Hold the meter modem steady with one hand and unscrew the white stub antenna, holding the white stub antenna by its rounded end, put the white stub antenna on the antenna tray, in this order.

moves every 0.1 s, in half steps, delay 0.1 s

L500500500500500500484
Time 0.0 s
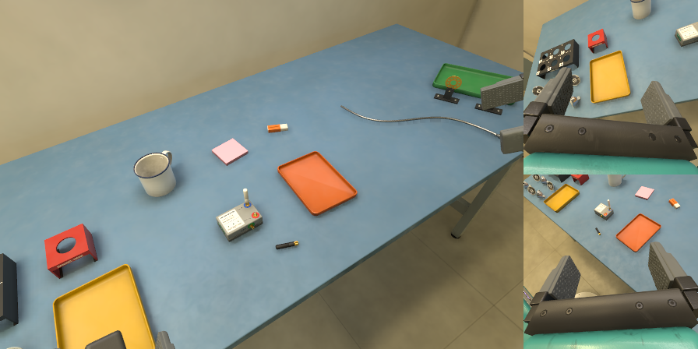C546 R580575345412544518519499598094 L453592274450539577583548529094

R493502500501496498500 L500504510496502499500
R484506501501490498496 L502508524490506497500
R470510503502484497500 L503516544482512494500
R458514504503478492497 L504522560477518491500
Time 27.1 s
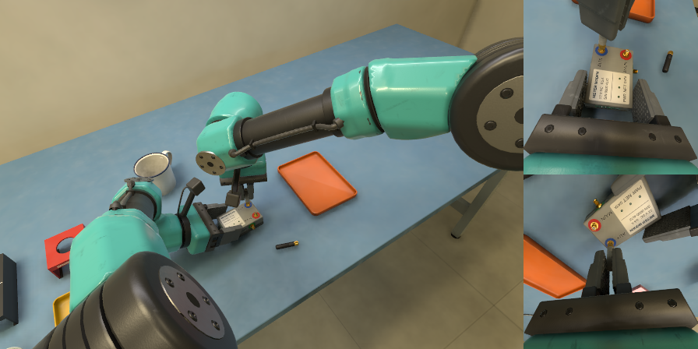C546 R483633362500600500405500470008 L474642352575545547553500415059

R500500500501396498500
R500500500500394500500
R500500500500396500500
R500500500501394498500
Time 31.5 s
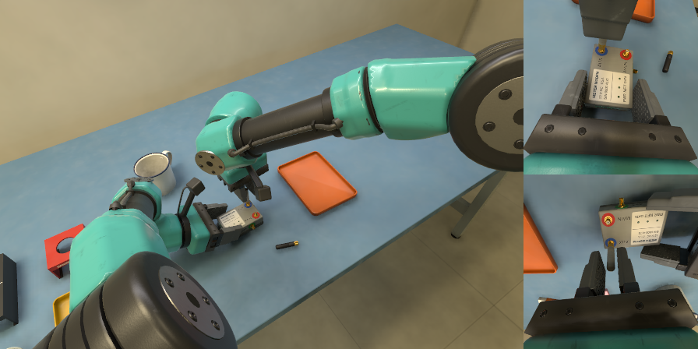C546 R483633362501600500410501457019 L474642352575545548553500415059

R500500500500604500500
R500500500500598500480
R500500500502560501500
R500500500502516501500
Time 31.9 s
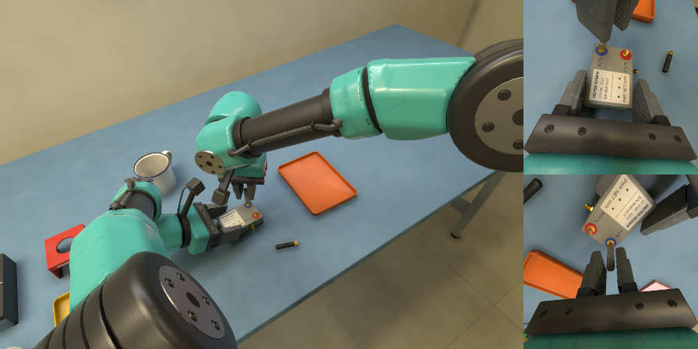C546 R483633362501600500402501521009 L474642352575545548553500415059

R500500500500460500500
R500500500498416499500
R500500500500398500500
R500500500500396500500
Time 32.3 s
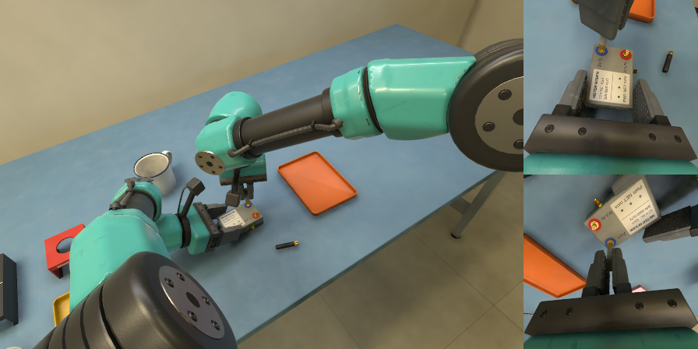C546 R483633362500600500404500471008 L474642352575545547553500415059

R500500500500394500500
R500500500500394500500
R500500500501394498500
R500500500501396498500
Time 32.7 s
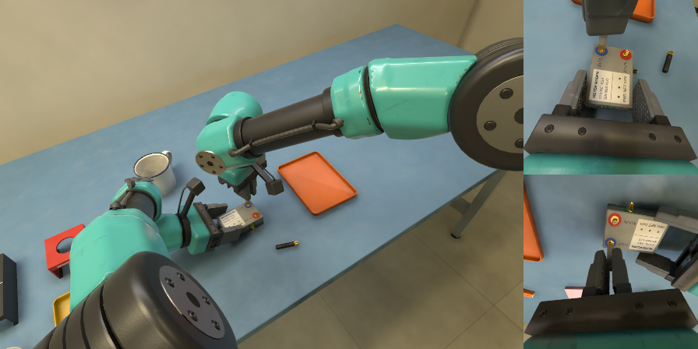C546 R483633362500600500456500410008 L474642352575545547553500415059

R502500501501396498500
R502500501501394498500
R502500501501394498500
R502500501501396498500
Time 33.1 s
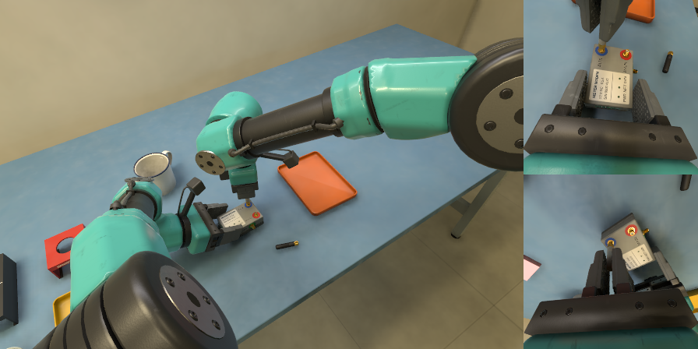C546 R483633362500600500534500406008 L474642352575545548553500415059

R502500501501394498500
R502500501501396498500
R502500501501394498500
R500500503503394500500
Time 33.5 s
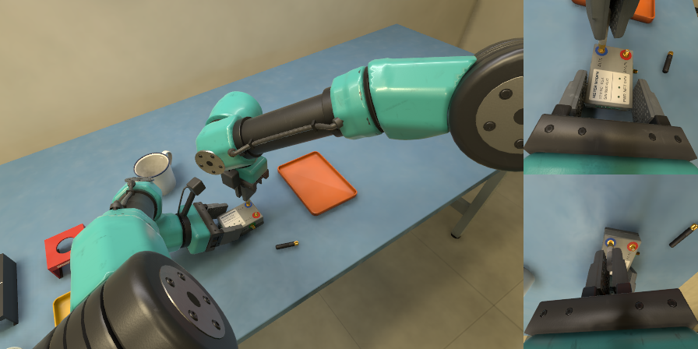C546 R483633362501600500591499459008 L474642352575545548553500415059

R499498502502396501500
R499498502500394500500
R500498500501394498500
R502496501502396501500
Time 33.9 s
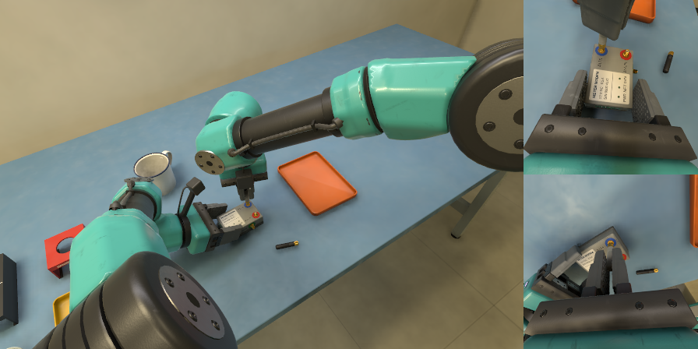C546 R483632362501600500593499538008 L474642352575545548554500416059

R500496500500396500500
R499498502500402500500
R500500500500438500500
R500500500500480500500
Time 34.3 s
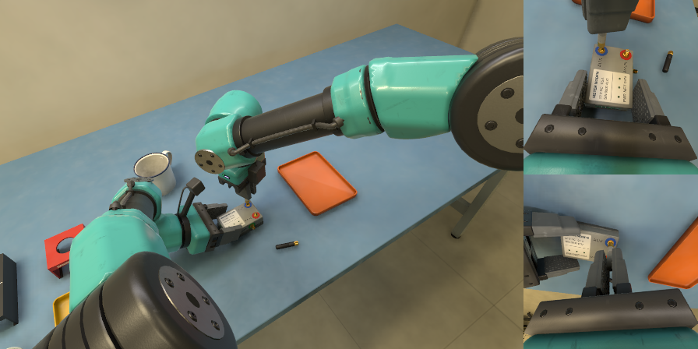C546 R483632362500600500550500587008 L474642352575545548553500415059

R500500500
hold
R500498500
R500488500
R500478500
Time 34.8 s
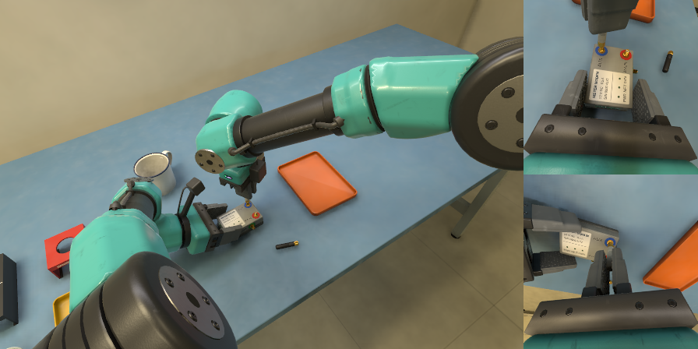C546 R483632362501600500549500587008 L474642352575545548553500415059

R503472502505506504500
R510472507508514506500
R525472516511520508500
R540474524515526511500
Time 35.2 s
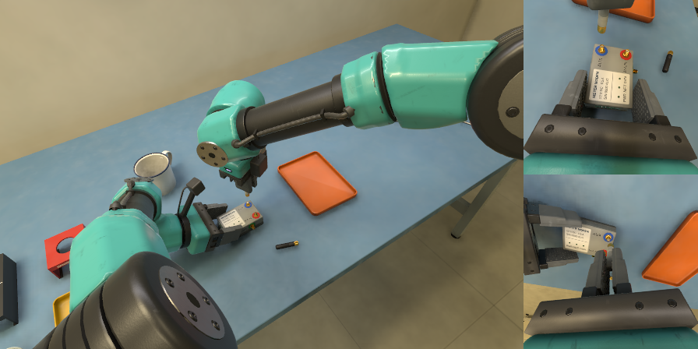C546 R485626363498600504555498583008 L474642352575545548553500415059

R547478527516528512500
R547486527515528511500 L500500500500500500520
R551492529515528511500
R551496529516528512500 L498498499
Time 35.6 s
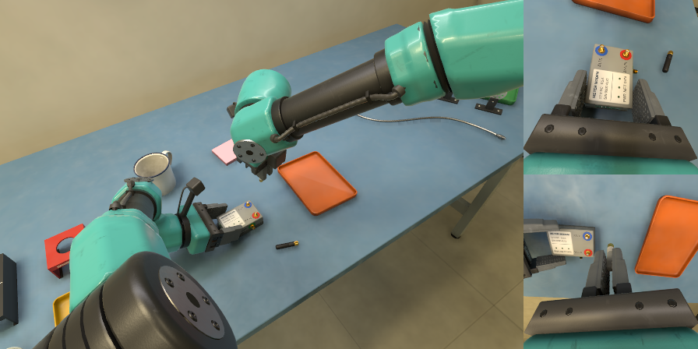C546 R495621369491598517572494569008 L474642352575545548553500415069

R552500528516528512500 L495490496
R553504529516530512500 L490480490
R552508530516530512500 L481460479496496505500
R551512529516528512500 L476444468492492511500
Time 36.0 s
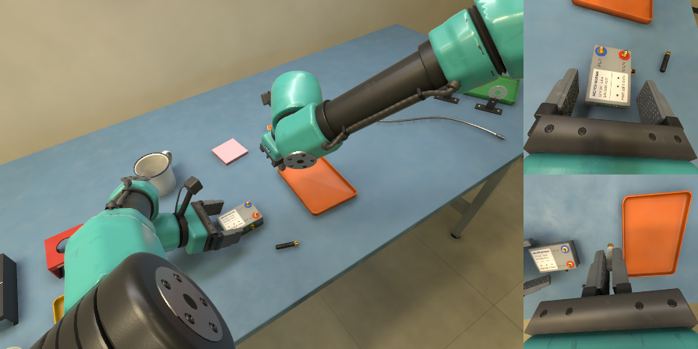C546 R506622376488594532586494551008 L473639350575546548554500416079

R550516526516528512500 L478438462489488515500
R548522525515528511500 L483440458488486516500
R546528526516528512500 L490438456488486516500
R540534524515526511500 L493442458487488515500
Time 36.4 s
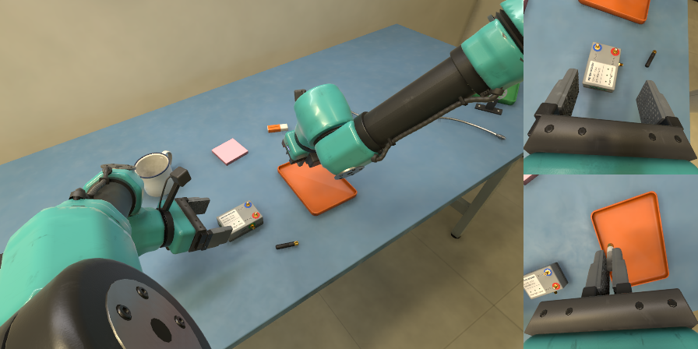C546 R517626382489588545595496531008 L468625341564558550562500421079

R532542518509518509500 L495452462488490513500
R525548513504510505500 L498464469492492511500
R516542509 L499480484
R506532505 L501492496
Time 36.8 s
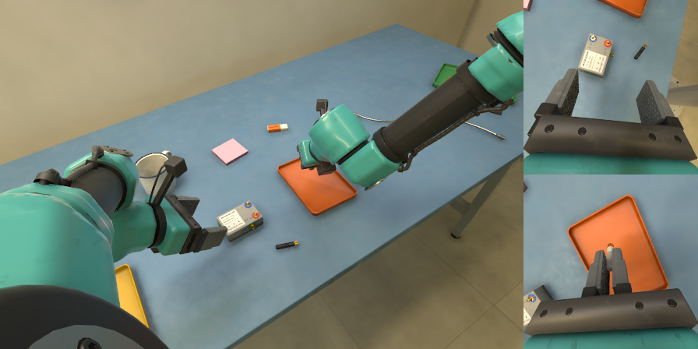C546 R524635385490585552598500519008 L468616334555567550567500426079

R502518501
hold
hold
R500500500
R500502500500500500508
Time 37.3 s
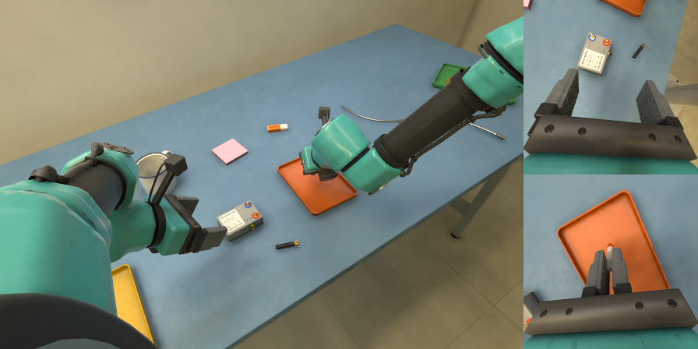C546 R524638386490585552598500519008 L468615333555567550567500426079

R500514500
R500524497
R501524491494500498500
R503518482488500499500
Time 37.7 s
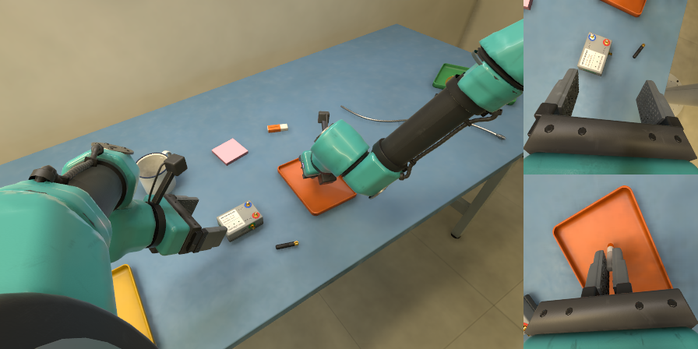C546 R524642385490586550598500519009 L468615333555567550567500426079

R504518481487500498500
R503518482485500497500
R501516488488500496500
R500512493491500499508
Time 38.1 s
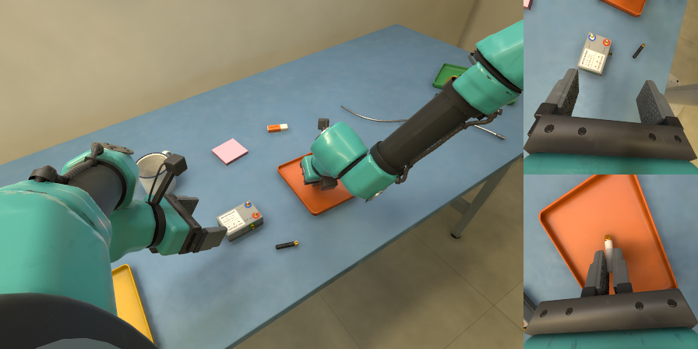C546 R525645381492590542598500519009 L468615333555567550567500426079

R501506496
hold
hold
hold
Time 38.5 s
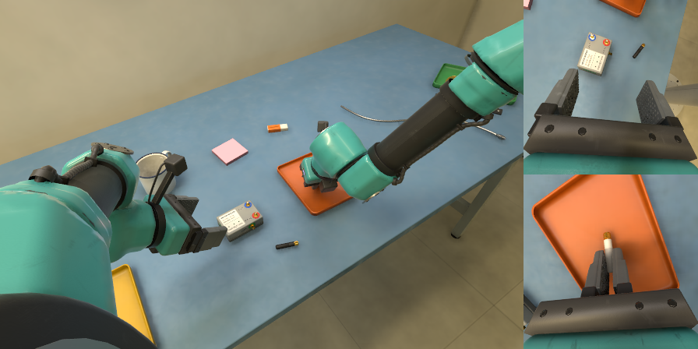C546 R525646381492591540598500519009 L468615333555567550567500426079

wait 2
R502500501498500499517
hold
R500498500
R500494500
